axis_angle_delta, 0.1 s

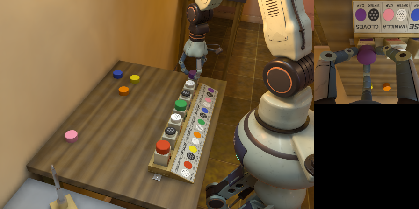R 227 -285 943, -2 1 -100, 71 70 0, 39, tips 0 -29 145, 26 14 145, -21 13 145. Base. Camera 351 750 1570, 1 -79 -61, -100 -5 4

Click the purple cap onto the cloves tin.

position: 0.0 0.0 1.0; rotation: 0.73 -0.68 0.06 0.1; gripper: 5.7; thumb: 0.0 -1.0 0.1; index: 0.8 0.6 0.1; middle: -1.2 0.7 0.1
base: 0.0 0.0 0.0
